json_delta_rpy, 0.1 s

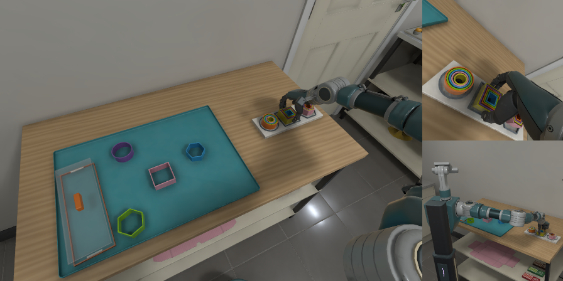R 367 -675 862, 0 0 -100, 90 -44 0, 60, tips 15 8 124, 24 83 126, 6 83 125, -10 43 56, -22 42 51. Base. Camera 231 10 1493, 36 -47 -80, -77 -64 3

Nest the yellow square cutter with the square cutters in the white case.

{"arm": {"position": {"x": 0.2, "y": -0.3, "z": 0.7}, "grip": 0.67, "thumb": {"thumb_x": -0.1, "thumb_y": -1.3, "thumb_z": 0.0}}}
